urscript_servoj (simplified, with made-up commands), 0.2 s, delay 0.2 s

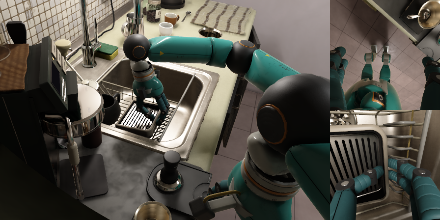R joints 52 92 -20 74 -81 109 33, 420 -546 -14, -24 16 -96, -81 51 29, 2, tips 0 -9 142, 12 10 147, -12 10 147. L joints 143 34 -76 81 -62 99 -8, 434 -67 184, 0 0 -100, 0 -100 0, 126, tips 0 75 145, 12 -74 147, -12 -74 147. Torso joints 390. Camera 605 73 565, -25 -72 -64, -96 25 9
right: servoj([0.9032, 1.6001, -0.3404, 1.2982, -1.4098, 1.9037, 0.5720])
right: rq_move(251)
right: set_thumb([0.000, -0.009, 0.142])
right: set_index([0.012, 0.010, 0.147])
right: set_middle([-0.012, 0.010, 0.147])
left: servoj([2.4916, 0.5900, -1.3290, 1.4169, -1.0820, 1.7209, -0.1469])
left: rq_move(0)
left: set_thumb([0.000, 0.075, 0.145])
left: set_index([0.012, -0.074, 0.147])
left: set_middle([-0.012, -0.074, 0.147])
set_torso([0.390])

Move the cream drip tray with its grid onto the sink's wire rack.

right: servoj([0.9785, 1.5616, -0.4242, 1.2338, -1.4205, 1.9372, 0.5468])
right: rq_move(255)
right: set_thumb([0.000, 0.012, 0.131])
right: set_index([0.012, -0.016, 0.132])
right: set_middle([-0.012, -0.015, 0.132])
left: servoj([2.4834, 0.5896, -1.3320, 1.4208, -1.0842, 1.7151, -0.1475])
set_torso([0.392])
